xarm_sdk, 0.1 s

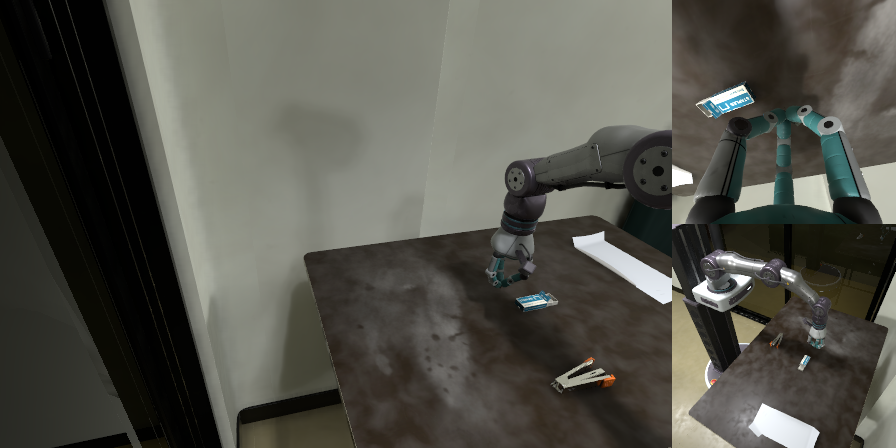R 565 32 63, 1 0 -100, 77 64 1, 2, tips 0 -5 121, 8 5 122, -8 5 122. Camera 57 498 543, 84 -20 -50, -23 -97 0
arm.set_servo_cartesian([564.7, 32.4, 62.8, 179.5, 0.5, 129.4])
arm.set_gripper_position(16)
arm.move_thumb(0.0, -5.2, 120.9)
arm.move_index(8.0, 4.6, 122.1)
arm.move_middle(-7.9, 4.5, 122.2)

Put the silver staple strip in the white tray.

arm.set_servo_cartesian([560.9, -17.3, 66.1, 179.6, 0.5, 148.4])
arm.set_gripper_position(0)
arm.move_thumb(0.0, -4.7, 120.2)
arm.move_index(2.6, 1.3, 119.0)
arm.move_middle(-2.4, 1.2, 119.1)
